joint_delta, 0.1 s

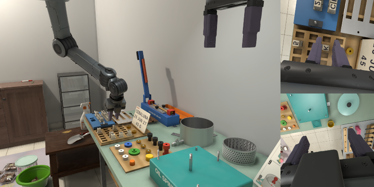R joints -27 118 4 127 -55 5 137, 339 -412 460, 0 0 -100, 0 -100 0, 94. L joints 4 27 -56 82 -14 -86 -23, 274 248 88, 0 50 -87, 100 0 0, 27. Torso joints 733. Base. Camera -26 -740 455, 41 88 -23, 90 -43 -2

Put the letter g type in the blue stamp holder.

R501500499500500500499500 L537436478449505479503500 B500500500
